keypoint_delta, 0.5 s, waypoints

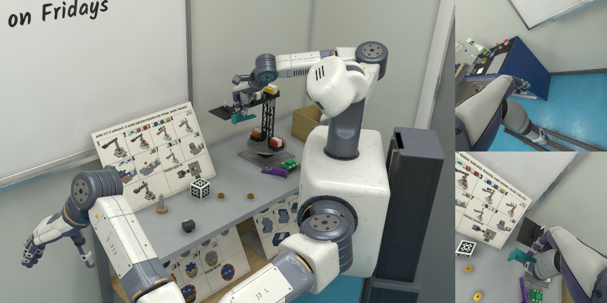R 55 742 1617, -2 100 0, -56 -1 83, 1, tips 15 36 123, 16 57 125, 7 45 63, -10 42 56, -22 42 51. L -332 707 813, 0 100 0, 98 0 -19, 96, tips 15 12 123, 21 -106 124, 4 -106 125, -13 -107 122, -28 -104 102. Base. Camera 1039, 1 48 87, 100 -1 0

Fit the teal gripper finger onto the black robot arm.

R425456559502501505504501495t501512496i502488496m500500500r500500500l500500500 L500500500 B500500500
